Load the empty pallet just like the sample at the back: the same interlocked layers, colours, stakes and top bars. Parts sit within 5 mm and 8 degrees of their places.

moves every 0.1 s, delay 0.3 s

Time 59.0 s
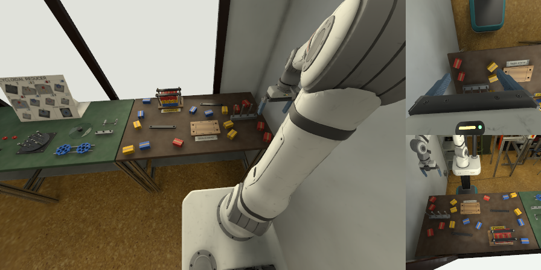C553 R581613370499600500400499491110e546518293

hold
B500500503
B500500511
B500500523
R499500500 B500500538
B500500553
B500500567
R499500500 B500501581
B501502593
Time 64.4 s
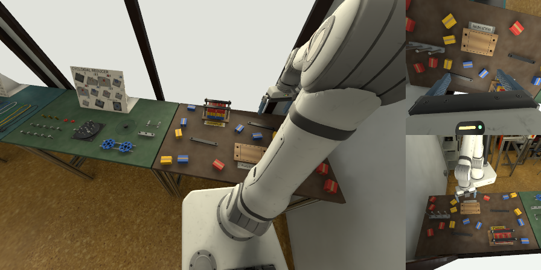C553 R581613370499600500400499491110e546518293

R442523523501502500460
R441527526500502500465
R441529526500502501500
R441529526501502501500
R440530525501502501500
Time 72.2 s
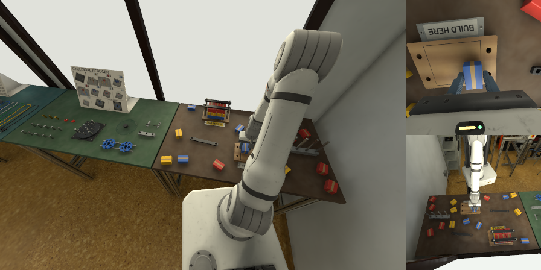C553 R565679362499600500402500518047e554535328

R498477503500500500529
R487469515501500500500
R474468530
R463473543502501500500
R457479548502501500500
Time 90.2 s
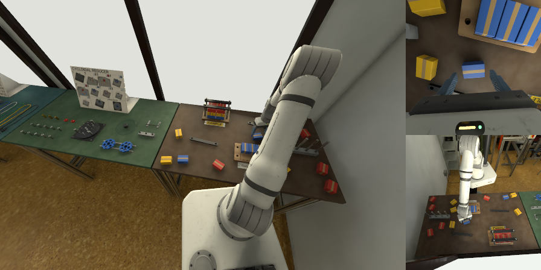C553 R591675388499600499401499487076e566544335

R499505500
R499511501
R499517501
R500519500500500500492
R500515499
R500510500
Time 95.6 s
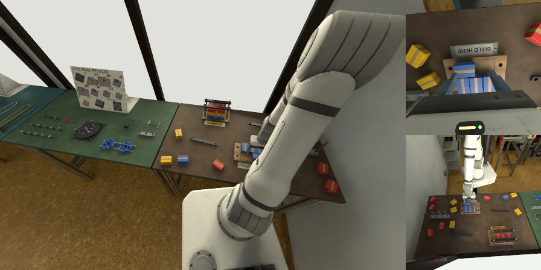C553 R571666346500600500401500516076e555525310

R432500500500497501500
R431502499500497501500
R431504499500497501500
R431506499500496501500
R432507500500496502500
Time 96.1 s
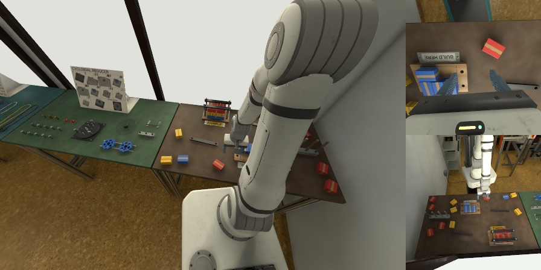C553 R537663345501600500401501510076e537521305

R432509500500497502500
R432510500500497501500
R432511499499497501500
R434513499499497501500
R439515500500497501500
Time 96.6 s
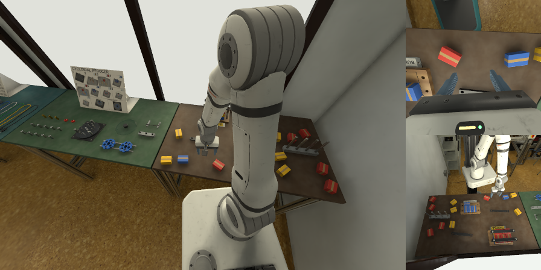C553 R503667345501600500400501505076e520524308

R453514500500497501500
R469512500
R485508500
R494506500
hold
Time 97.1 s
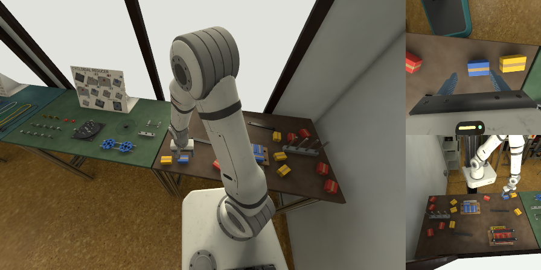C553 R474673344501600499400501499076e502531312

hold
hold
R500506500
R500513500
R500519500
R500519500500500501492
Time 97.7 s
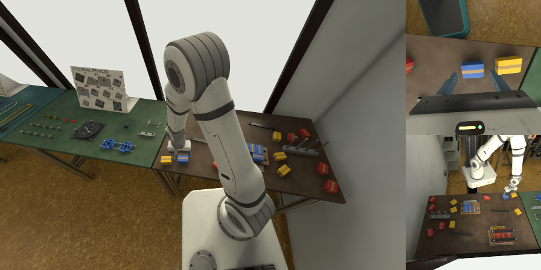C553 R471675344500600499400500499076e498533314

R500515500
R500510500
hold
hold
hold
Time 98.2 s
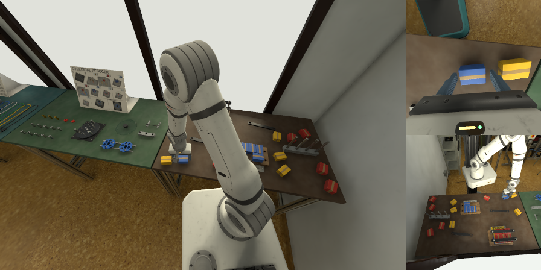C553 R471683344500600499400500499076e494538319

hold
R500500500500500500479
hold
hold
hold
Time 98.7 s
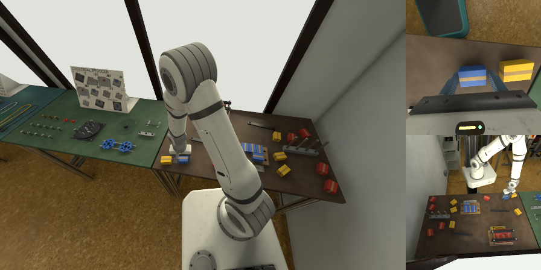C553 R471684345500600499400500499068e493539319

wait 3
R505491500
R513482500
R533476502500502500500
R553477502500503500500
R565480503500504500500
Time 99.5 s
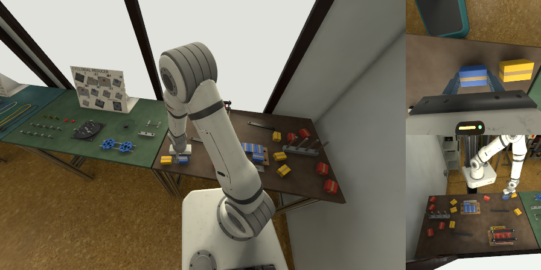C553 R472683344500600499400500499059e494538319

R568483503500504500500
R569486503500504499500
R570488503500504499500
R571490502500505498500
R571491502500505498500
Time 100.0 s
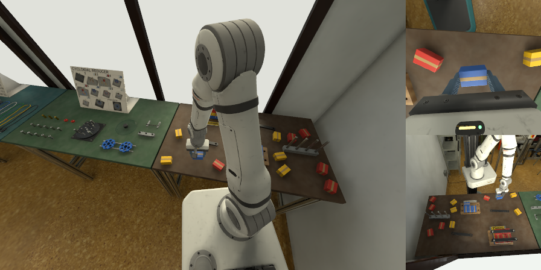C553 R497672346498600499400498504059e514528314

R570492503500504499500
R570494503500504499500
R568497503500504499500
R563499503500504498500
R547502502
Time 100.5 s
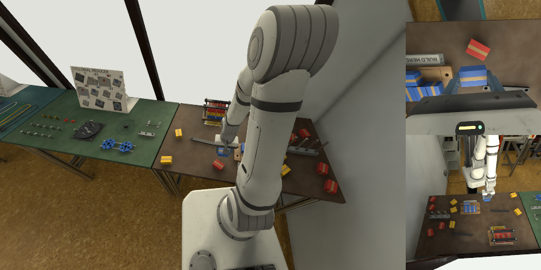C553 R533667347498600500401498512059e534523310

R529504501500501499500
R514505501
R506504501
hold
hold
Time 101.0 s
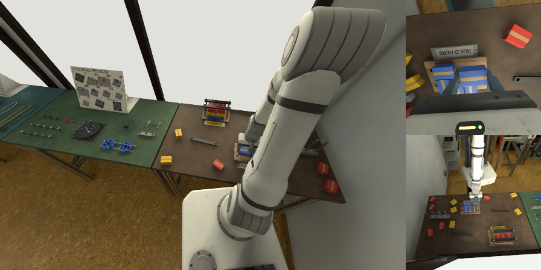C553 R559667349499600500401499517059e548524311

hold
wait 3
R500505500499501500500
R500511499
R500518500
R500520500
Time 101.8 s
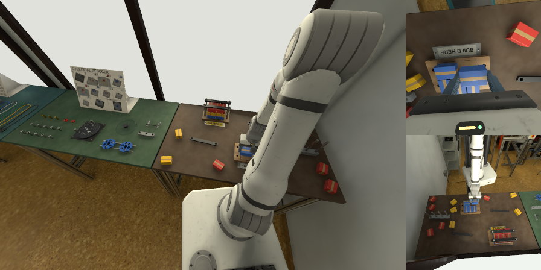C553 R561668349499600500402499517059e549525312

R500518501
R500514501
R500509500
R500505500500500500514
R500502500500500500506
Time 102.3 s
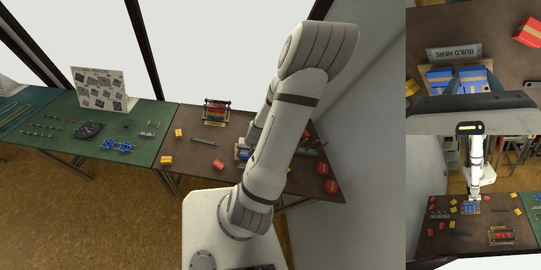C553 R561677349499600499402499518059e552530321

hold
hold
hold
hold
R499497500499500497500
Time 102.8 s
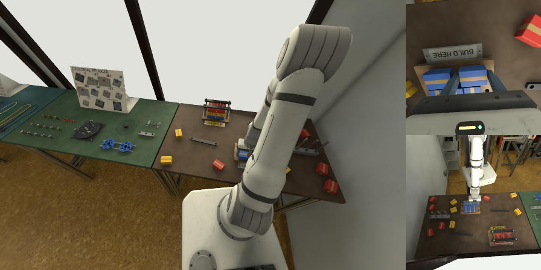C553 R561679349499600499402499518065e553532323

R499494500498500493500
R498493500498500489500
R498494500498500487500
R499495501498500488500
R501497500499500492500
R505498499499500496500
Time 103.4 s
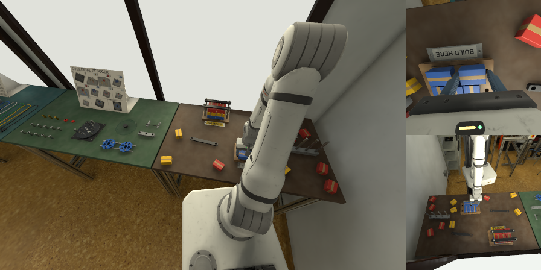C553 R561677349508600497402509518065e549531323

R509499498
R510500499
R509500498
R506500499
R504500499
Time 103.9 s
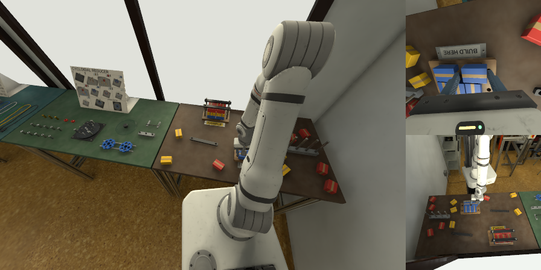C553 R562676349521598495404521517065e545531323

hold
hold
hold
hold
R499497500
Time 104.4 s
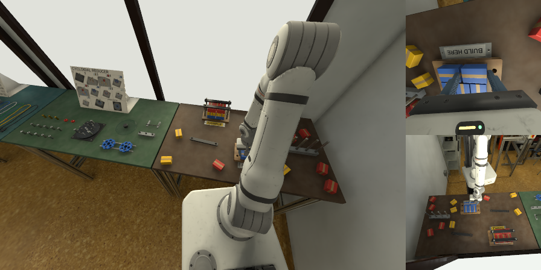C553 R565676348521598495404521517065e547531323

R498493500
R500487500500501500500
R505481500501504501491
R520477501503514502500
R536477501505524503500
R546485502506530503500
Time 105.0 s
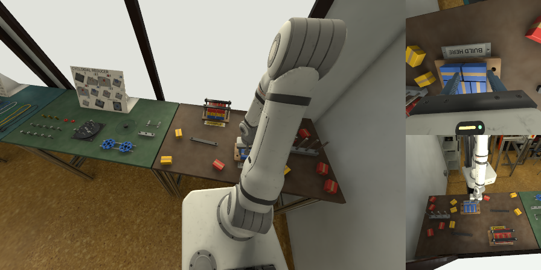C553 R565672348521598494404521518065e546529320

R549493502506532504500
R549501502505532504500
R550504501505533504500
R549508501504533504500
R549510501504533504500
